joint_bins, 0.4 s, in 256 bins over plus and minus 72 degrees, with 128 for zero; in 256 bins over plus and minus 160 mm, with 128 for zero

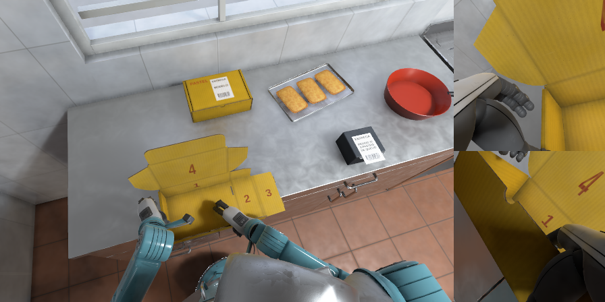R joints -8 16 -43 125 -11 -58 22, 306 -18 904, 17 15 -98, 87 45 22, 96, tips 15 -12 122, 21 106 124, 4 106 125. L joints 8 22 -31 139 -10 -108 62, 361 184 1001, 8 -11 -99, -88 -47 -1, 62, tips 15 -9 124, 21 -85 126, 4 -85 125. Torso joints 419. Base. Camera 147 39 1777, 43 -13 -89, -26 -97 1

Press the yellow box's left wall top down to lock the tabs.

128 128 128 128 128 128 128 252 129 132 130 128 128 128 128 129 128 135 142 135 127 168 137 94 164 128 128 128 128 128 128 128 128 128 128 128 128 128
